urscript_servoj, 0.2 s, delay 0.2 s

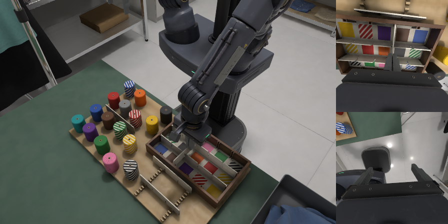R joints -10 -13 -13 121 -24 73 5, 281 -301 261, 0 0 -100, 0 -100 0, 110. L joints 8 33 -6 104 -25 41 10, 449 305 72, 0 0 -100, 9 -100 0, 1. Torso joints 501. Base. Camera 806 611 780, -43 -49 -76, -75 66 -1
servoj([-0.1764, -0.2338, -0.2206, 2.1101, -0.4202, 1.2727, 0.0891]) # right
rq_move(0) # right
servoj([0.1427, 0.5769, -0.1094, 1.8087, -0.4304, 0.7236, 0.1770]) # left
rq_move(252) # left
set_torso([0.501])
set_base([0.000, 0.000, 0.0000])

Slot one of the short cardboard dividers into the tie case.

servoj([0.1513, 0.6179, -0.1186, 1.8123, -0.4387, 0.6758, 0.1843]) # left
rq_move(255) # left
set_base([0.000, 0.000, -0.0001])
